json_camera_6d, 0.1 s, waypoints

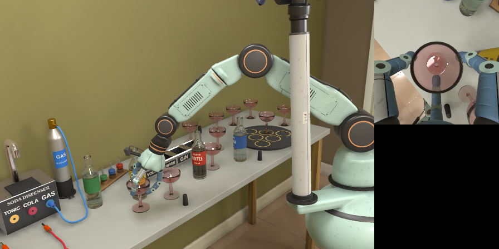R -162 220 1329, -39 88 28, 36 -13 92, 67, tips 0 -49 146, 41 24 146, -24 13 147. Base. Camera 776, -6 -93 -35
{"arm": {"position": [-0.162, 0.220, 1.329], "rotation": [-0.847, -0.459, 0.269, 0.363, -0.129, 0.923], "gripper": 0.067, "thumb": [0.000, -0.049, 0.146], "index": [0.041, 0.024, 0.146], "middle": [-0.024, 0.013, 0.147]}, "base": [0.000, 0.000, 0.000]}

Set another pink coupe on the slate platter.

{"arm": {"position": [-0.157, 0.180, 1.328], "rotation": [-0.841, -0.461, 0.282, 0.376, -0.124, 0.918], "gripper": 0.052, "thumb": [0.000, -0.044, 0.147], "index": [0.036, 0.020, 0.146], "middle": [-0.018, 0.009, 0.145]}, "base": [0.000, 0.000, 0.000]}
